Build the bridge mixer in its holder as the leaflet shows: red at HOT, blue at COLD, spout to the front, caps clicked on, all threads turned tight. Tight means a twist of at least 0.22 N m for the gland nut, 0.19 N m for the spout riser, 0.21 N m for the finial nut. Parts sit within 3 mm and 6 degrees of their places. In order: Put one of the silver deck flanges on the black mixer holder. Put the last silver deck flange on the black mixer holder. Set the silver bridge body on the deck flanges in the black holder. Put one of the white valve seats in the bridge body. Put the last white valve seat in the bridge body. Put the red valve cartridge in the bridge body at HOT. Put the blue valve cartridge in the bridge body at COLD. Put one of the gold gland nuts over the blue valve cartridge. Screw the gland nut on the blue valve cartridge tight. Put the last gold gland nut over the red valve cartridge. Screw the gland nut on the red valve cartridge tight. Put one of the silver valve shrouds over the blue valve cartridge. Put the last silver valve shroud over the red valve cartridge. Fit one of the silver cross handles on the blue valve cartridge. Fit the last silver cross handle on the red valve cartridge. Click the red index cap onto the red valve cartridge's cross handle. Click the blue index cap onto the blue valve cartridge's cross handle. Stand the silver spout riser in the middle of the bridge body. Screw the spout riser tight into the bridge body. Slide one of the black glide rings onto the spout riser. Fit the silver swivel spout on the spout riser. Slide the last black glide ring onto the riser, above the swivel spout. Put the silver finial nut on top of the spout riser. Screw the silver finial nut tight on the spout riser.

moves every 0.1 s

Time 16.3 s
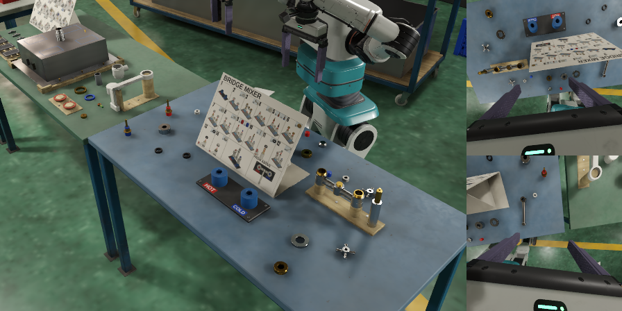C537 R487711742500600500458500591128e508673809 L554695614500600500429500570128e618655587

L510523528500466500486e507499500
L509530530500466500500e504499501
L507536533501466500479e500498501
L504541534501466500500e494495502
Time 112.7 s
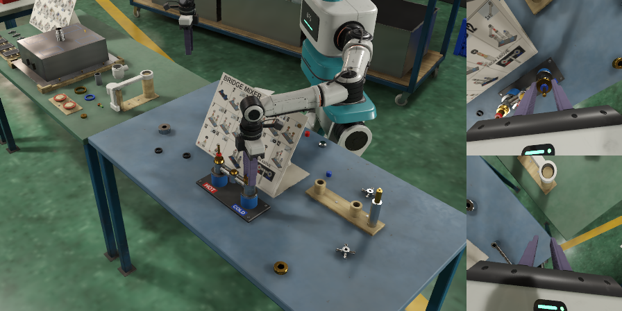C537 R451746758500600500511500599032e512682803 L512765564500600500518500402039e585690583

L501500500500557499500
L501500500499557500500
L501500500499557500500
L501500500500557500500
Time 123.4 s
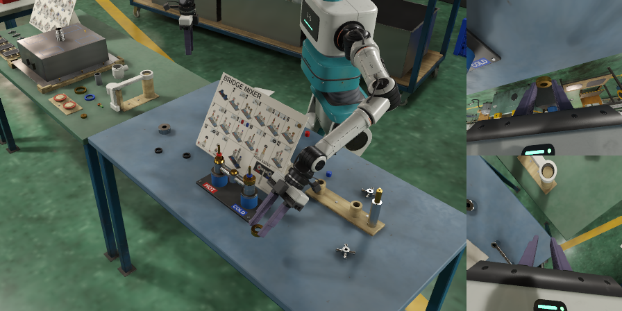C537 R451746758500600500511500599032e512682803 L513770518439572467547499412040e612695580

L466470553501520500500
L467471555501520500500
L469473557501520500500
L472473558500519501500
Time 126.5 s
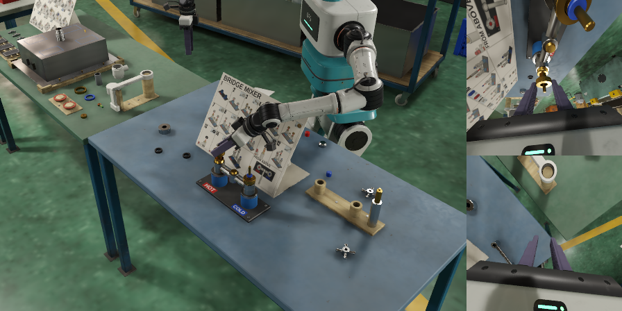C537 R451746758500600500511500599032e512682803 L485757593439572532453500412040e600694580

L500518500
L500513500
L500507500
L500503500
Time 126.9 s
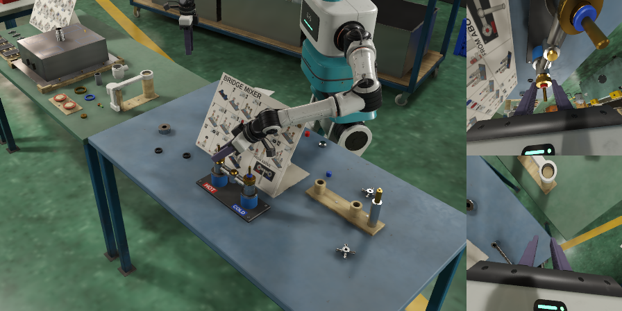C537 R451746758500600500511500599032e512682803 L485762593439572532453500412040e599695580

hold
hold
L500502501500511500500
L501502501500522500500
L501502501499526500500
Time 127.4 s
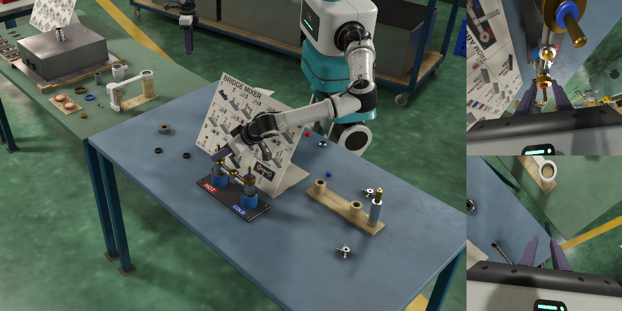C537 R451746758500600500511500599032e512682803 L485762593445572542439500421040e594697581

L501502501499526500500e462504509
L501502501499526500500
L501502501499525500500
L501502501499520500500
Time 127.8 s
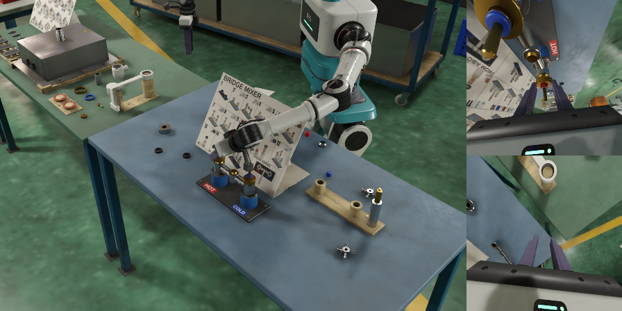C537 R451746758500600500511500599032e512682803 L486762594465572561413500450040e575700587

L501502500499514500500
L500502500499511500500
L500503499499510500500
L501502500500506500500e464507530
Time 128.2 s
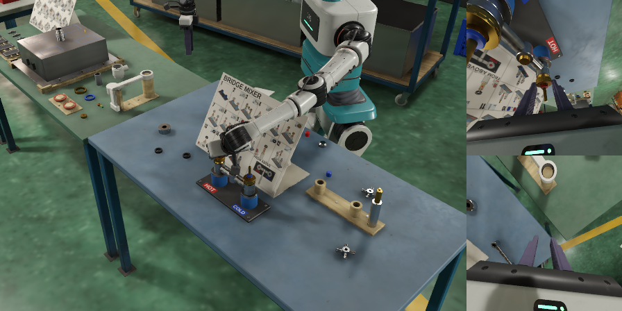C537 R451746758500600500511500599032e512682803 L486762594477572566405500468040e557702598

hold
hold
L500502500499501500500
hold
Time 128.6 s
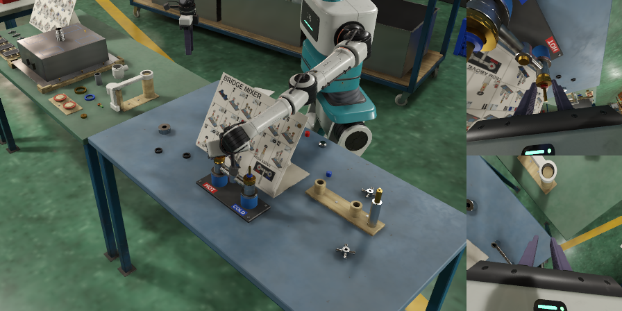C537 R451746758500600500511500599032e512682803 L486762594478572566405500469040e554703601

L500502500500500500513
L500502500500500500500
L500501500e504499496
L500501499498499499500
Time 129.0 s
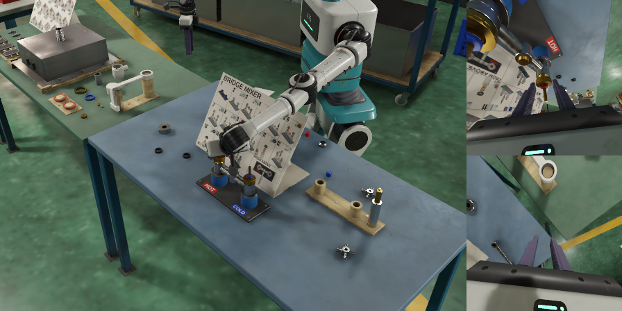C537 R451746758500600500511500599032e512682803 L486762594479572566405500470053e554702601

L500500498496495498500
L500500499494493498500
L500500500493493498500
L499500500494493497500
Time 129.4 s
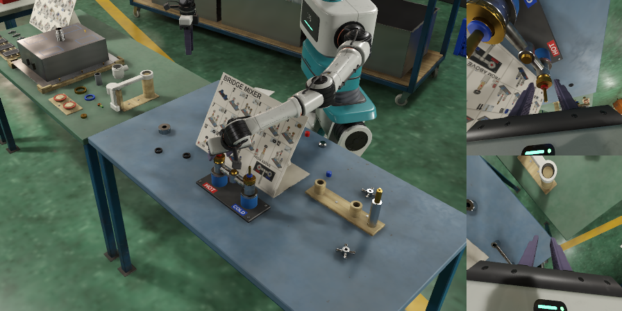C537 R451746758500600500511500599032e512682803 L486762594476578558408500462053e567698590

L500500499494493497500
L501501499494493497500
L500501499492490496500
L499502498486483491500
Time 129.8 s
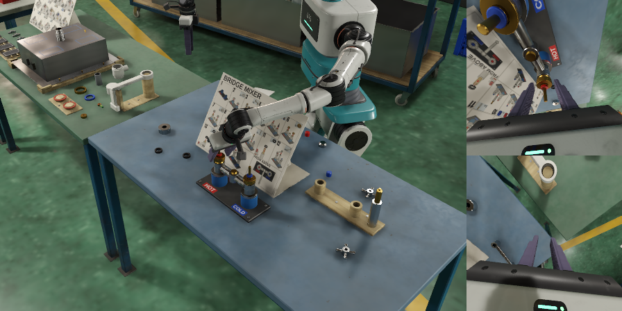C537 R451746758500600500511500599032e512682803 L486763593474585546413501450053e574695587

L499501499482477487500
L499501500481474484500
L500502498483474482500e473478514
L502502497485474480500
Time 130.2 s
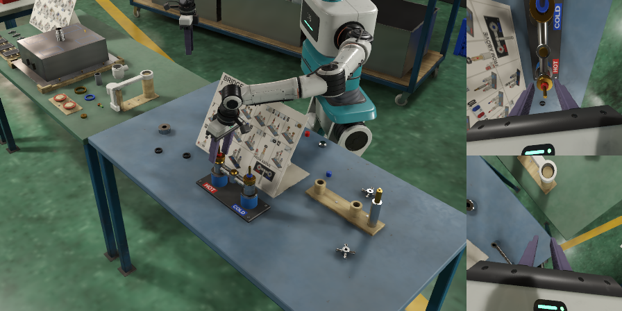C537 R451746758500600500511500599032e512683803 L486764593485598513437501422053e570686589

L503501496488477482476
L502501498493488490500
L502502499498497497500
hold
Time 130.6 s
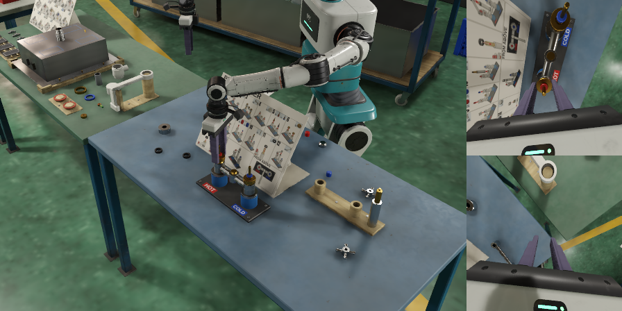C537 R451746758500600500511500599032e512683803 L486764592500600500455500411040e560683595

hold
hold
hold
L501501500500523500500
L501501500500546500500
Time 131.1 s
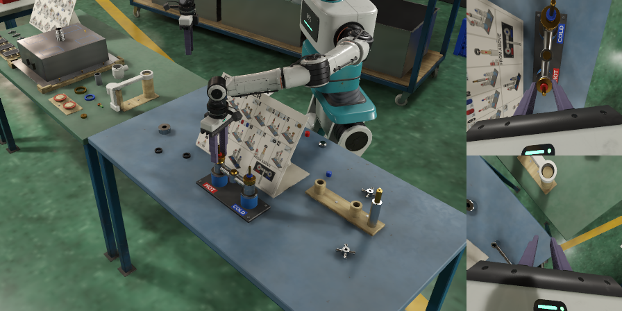C537 R451746758500600500511500599032e512683803 L486764592500600500435500424040e561684595

L501501500500554500500
L501501500500555500500
L501501499500555500500
L500501499500555500500
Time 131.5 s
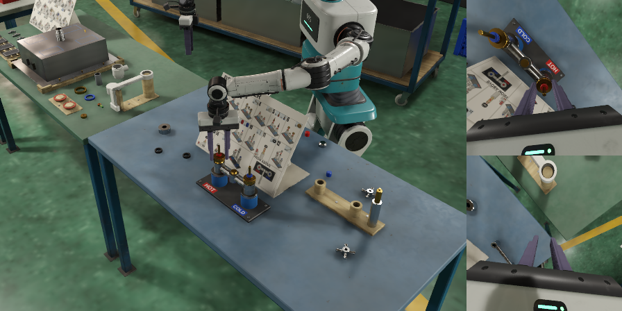C537 R451746758500600500511500599032e512683803 L487764592500600500400500497040e561685594

L500501499500554500500
L500501499500554500500
L500501499499555500500e499499500
L500501499499555500500
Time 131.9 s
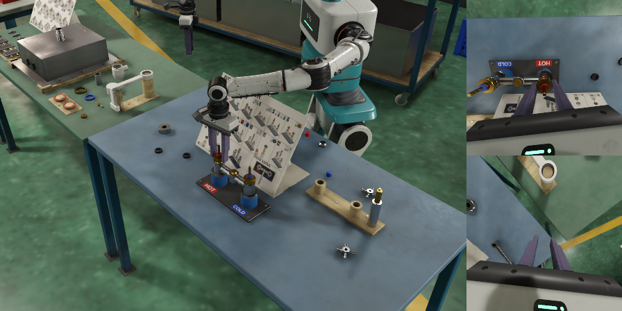C537 R451746758500600500511500599032e512682803 L487764592500600500431500572040e561686594

L499501500500555500500
L499501500500551500511
L499501500499533500500
L499501500499514500500
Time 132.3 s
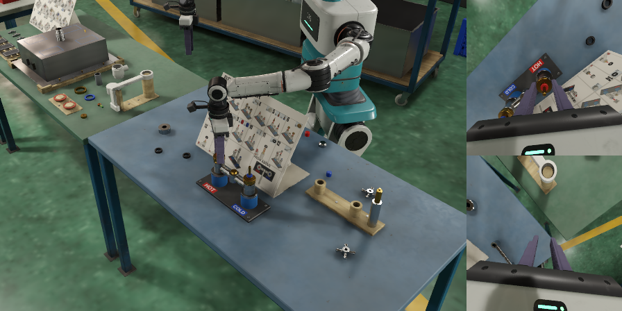C537 R451746758500600500511500599032e512682803 L487764592500600500485500599040e561687594

L499501500500504500500
hold
hold
hold
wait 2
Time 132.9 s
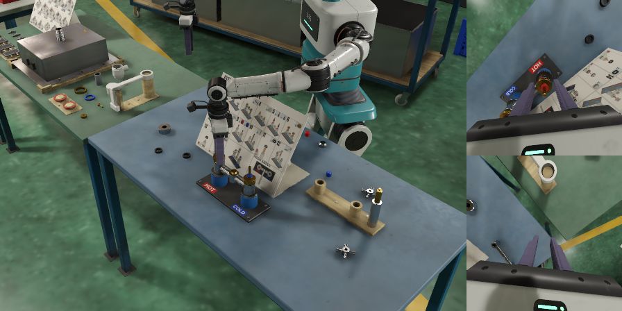C537 R451746758500600500511500599032e512682803 L487764592500600500486500599051e561687594

L500500500500475500500
L500500500500450500500
L500500500500442500500e499495501
L500500500500442500500
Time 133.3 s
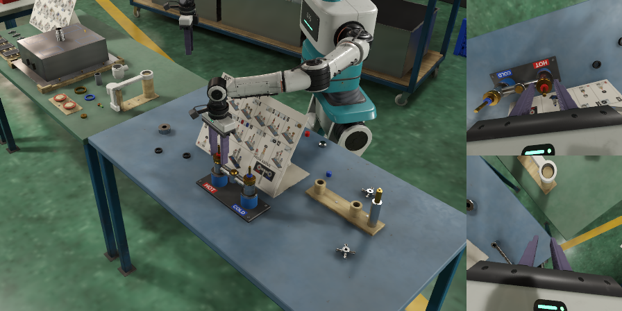C537 R451746758500600500511500599032e512682803 L487764592500600500433500574051e561686594

L500500500500442500500
L500500500500442500500
L500500500500442500500
L500500500500441500500
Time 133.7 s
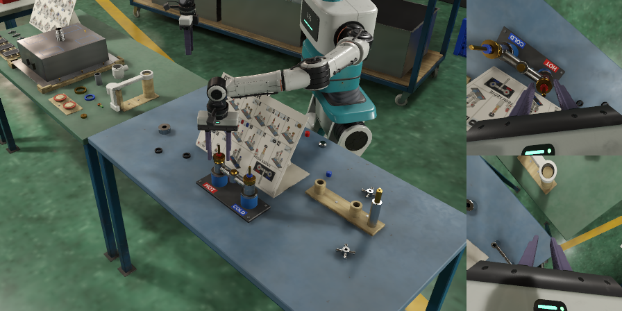C537 R451746758500600500511500599032e512682803 L487764592500600500400500495051e561686595

L500500500500441501500e500495500
L500500500500442501500
L500500500500442500500
L501500500500442500500
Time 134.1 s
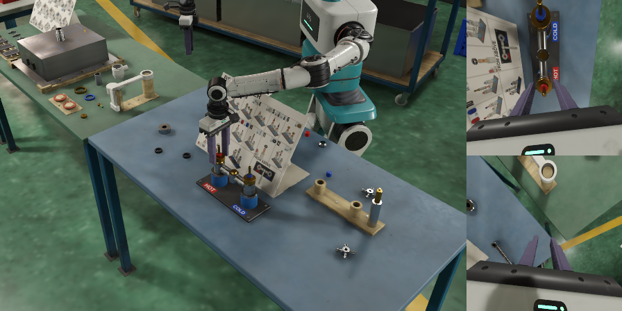C537 R451746758500600500511500599032e512682803 L487764592500600500441500419051e561684595

L500500500500442500500
L500500500500441501500
L500500500500441500500e501496501
L500500499500442500500
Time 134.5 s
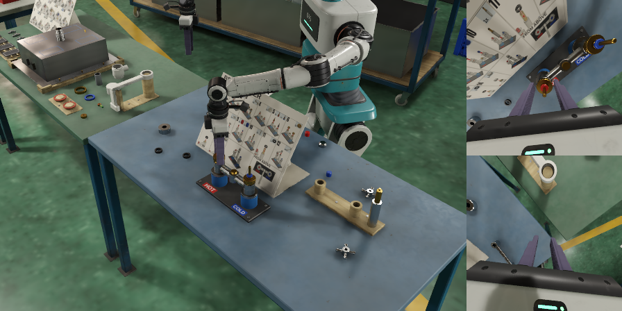C537 R451746758500600500511500599032e512682803 L487764592500600500527500404051e561683595

L500500500500442500500
L500500500500442500500
L500500500500442500500e498494502
L500500500500442500500
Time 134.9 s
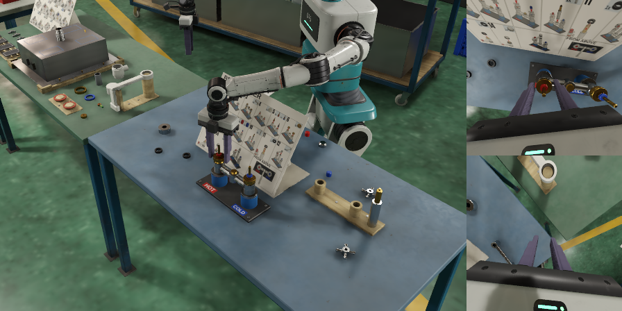C537 R451746758500600500511500599032e512682803 L487764592500600500592500460051e560682595

L500500500500442500500
L500500500500441500500
L500500500500441500500
L500500500500442500500
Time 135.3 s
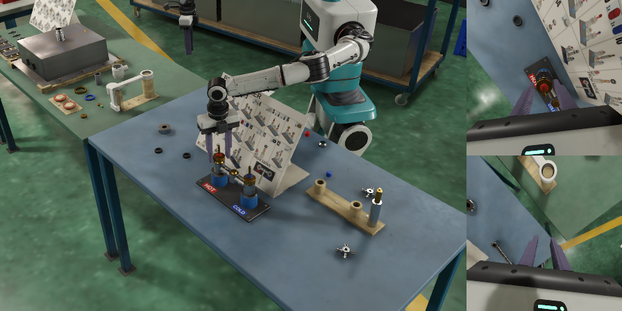C537 R451746758500600500511500599032e512682803 L487764592500600500589500546051e560681596

L500500500500442500500
L500500501500446500478e497493503
L500500501500465500500
L500499500500485500500
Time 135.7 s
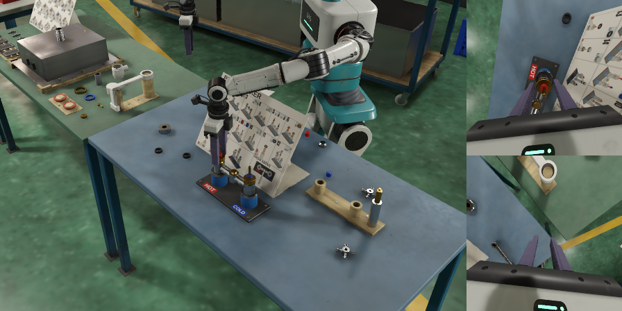C537 R451746758500600500511500599032e512682803 L487764592500600500534500594051e560678597

hold
hold
hold
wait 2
L500500500500525500500
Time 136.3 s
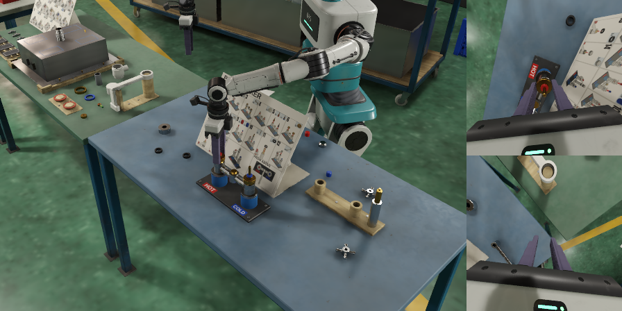C537 R451746758500600500511500599032e512682803 L487764592500600500531500595040e560678597

L500500500500550500500
L500500500500557500500
L500500500500558500500
L500500500500558500500
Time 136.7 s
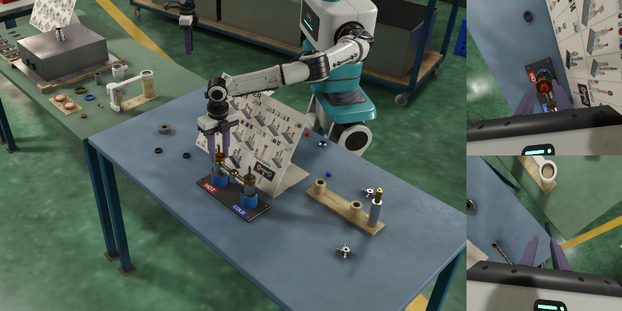C537 R451746758500600500511500599032e512682803 L487764592500600500590500543040e560681596

L500500500500558500500
L500500500500559500500
L500500500500559500500
L500500500500558500500e501500500
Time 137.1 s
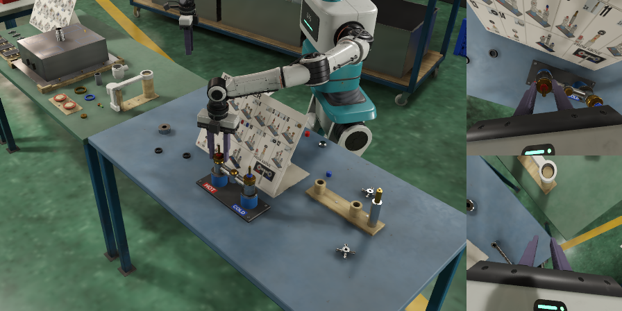C537 R451746758500600500511500599032e512682803 L487764592500600500590500456040e560683595

L500500500500558500500
L500500500500559500500
L500500500500559500500
L500500500500558500500
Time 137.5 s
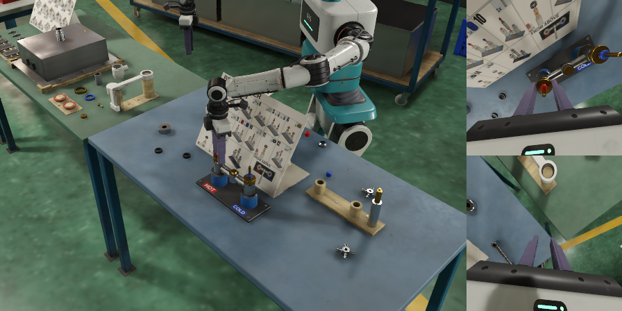C537 R451746758500600500511500599032e512682803 L487764592500600500522500403040e560684595

L500500500500558500500
L500500500500558500500
L500500500500558500500e500500500
L500500500500559500500
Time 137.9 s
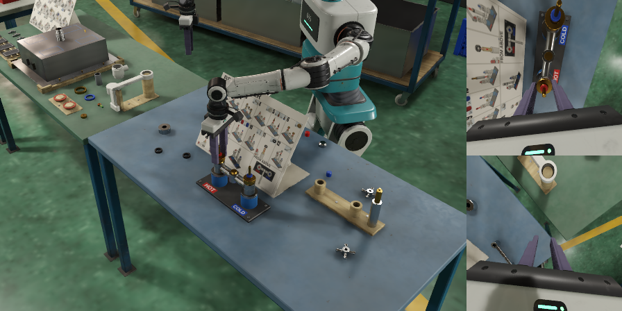C537 R451746758500600500511500599032e512682803 L487764592500600500439500421040e561685595

L500500500500559500500
L500500500500558500500
L500500501500558500500
L500500501500559500500
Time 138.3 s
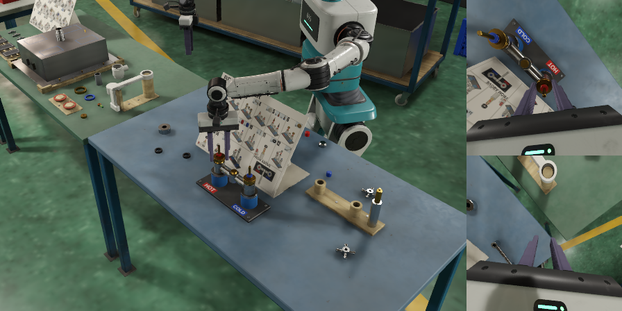C537 R451746758500600500511500599032e512682803 L487765592500600500400500498040e561686594

L500500501500559500500e500499500
L500500500500558500500
L500500500500558500500
L500500500500559500500
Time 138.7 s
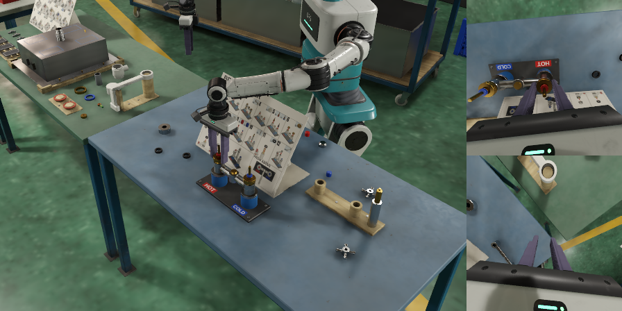C537 R451746758500600500511500599032e512682803 L487765592500600500436500577040e561687594

L500500500500555500511
L500500500500535500500
L500500500500514500500
L500500500500504500500
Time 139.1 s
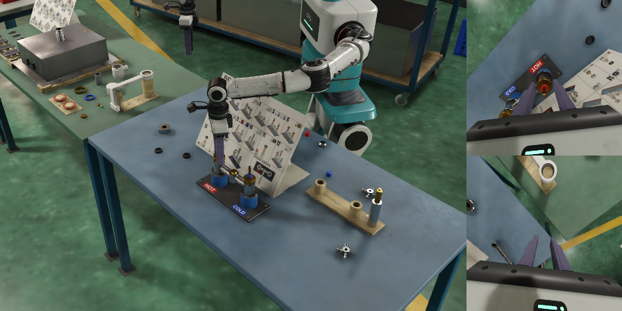C537 R451746758500600500511500599032e512682803 L487765592500600500486500599051e561688594

hold
L500500500
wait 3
L500500500500475500500
L500500500500450500500e499496501
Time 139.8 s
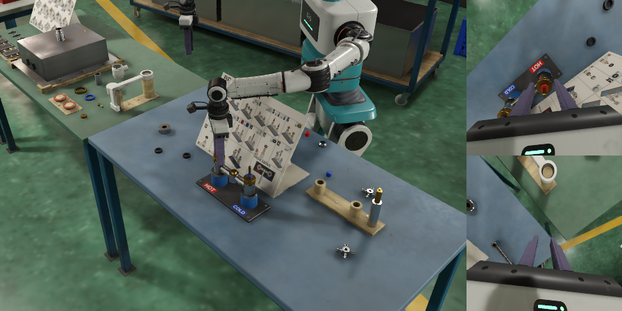C537 R451746758500600500511500599032e512682803 L487765592500600500471500596051e561688594

L500500500500442500500
L500500501500442500500
L500500500500442500500
L500500500500442500500
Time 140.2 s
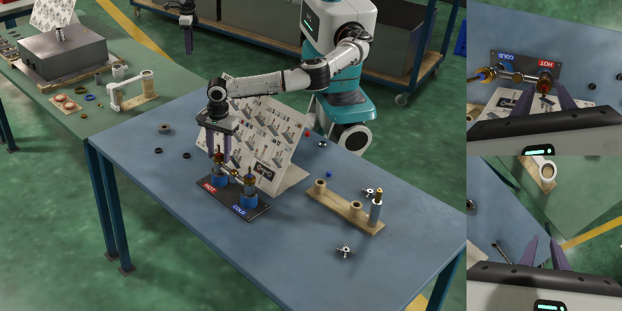C537 R451746758500600500511500599032e512682803 L487765592500600500408500539051e561686594

L500500500500441500500e500496501
L501500500500441500500
L500500500500442501500
L500500500500442501500
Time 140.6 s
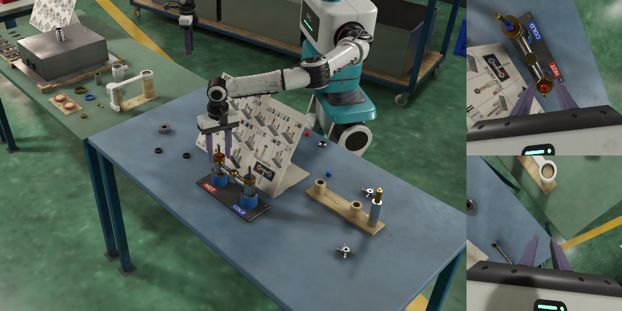C537 R451746758500600500511500599032e512682803 L487765592500600499412500452051e561685595

L500500500500442500500
L500500500501442500500e500495501
L500500500500442501500
L500499500500441500500
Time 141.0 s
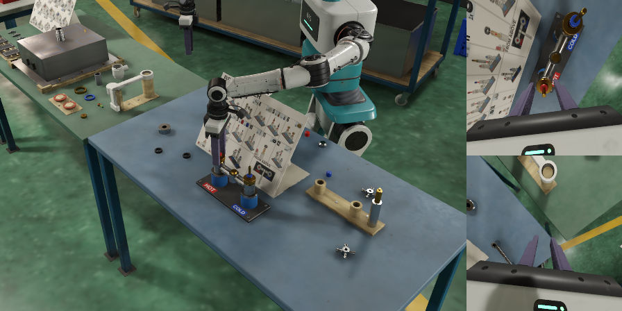C537 R451746758500600500511500599032e512682803 L487765592500600500482500402051e561684595

L500500500500441500500
L500500500500442500500
L500500500500442500500
L500500500500442500500e499494502
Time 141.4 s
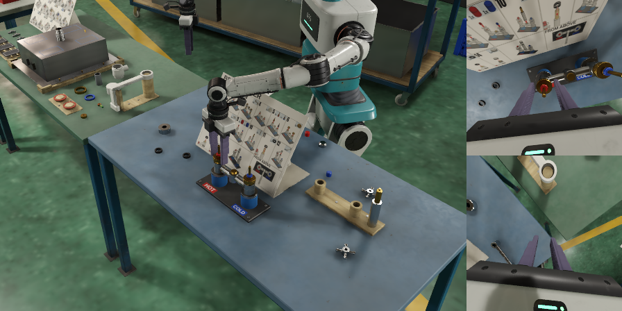C537 R451746758500600500511500599032e512682803 L487765592500600500565500424051e561683595

L500500500500442500500
L500500500500442500500
L500500500500442500500
L500500500500441500500
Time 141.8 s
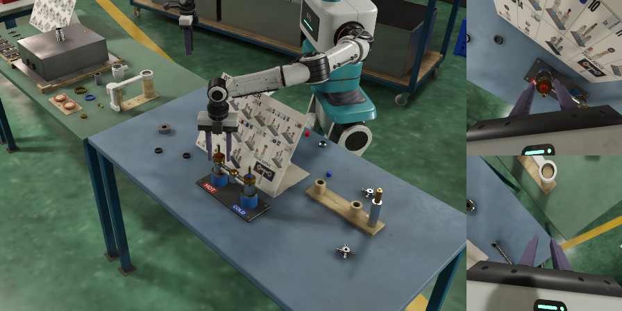C537 R451746758500600500511500599032e512682803 L487765592500600500600500503051e560681596

L500500500500441500500
L500500500500442500500
L500500500500442500500
L500500500500446500478e497493503
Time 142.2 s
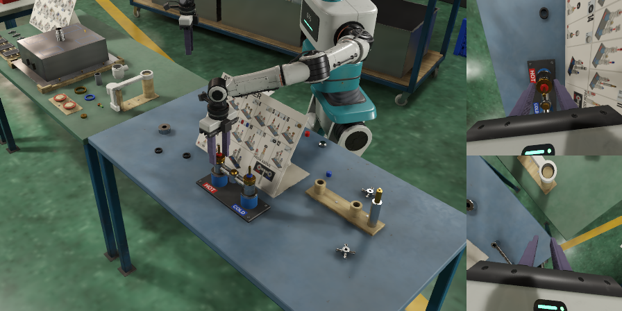C537 R451746758500600500511500599032e512682803 L487765592500600500560500580051e560680596

L500500500500465500500
L500499500500485500500
hold
hold
